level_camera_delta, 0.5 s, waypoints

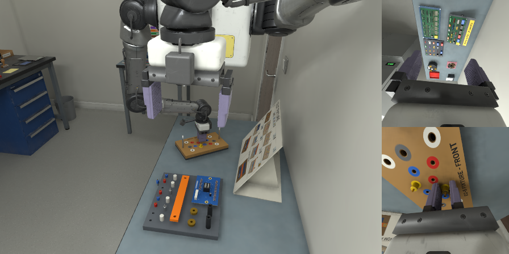R 58 735 1169, 0 100 0, -22 0 97, 20. L -4 173 351, 0 100 0, 97 0 -24, 94. Base. Camera 779, 0 50 87, 100 0 0

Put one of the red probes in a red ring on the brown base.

R490464483 L500500500
